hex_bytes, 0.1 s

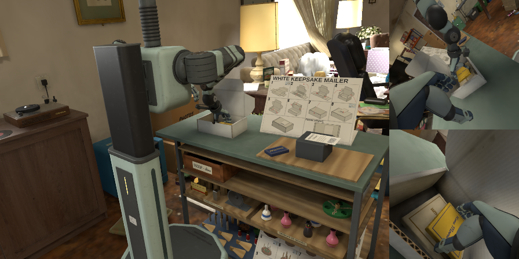R 98 533 1469, 2 100 1, 65 -2 76, 77, tips 12 -3 104, 17 88 104, 3 86 105, -11 87 103. L -63 406 1569, 7 100 -4, -89 8 46, 64, tips 12 -1 105, 17 -78 105, 3 -78 105, -11 -78 102. Base. Camera 1283, -3 35 94, 100 9 0

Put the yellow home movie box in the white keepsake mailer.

80080080080080080039580379D81A80483D7FD7FC82080E7FE81180880080080080080080034C800800800800800800800800800800800800800800800
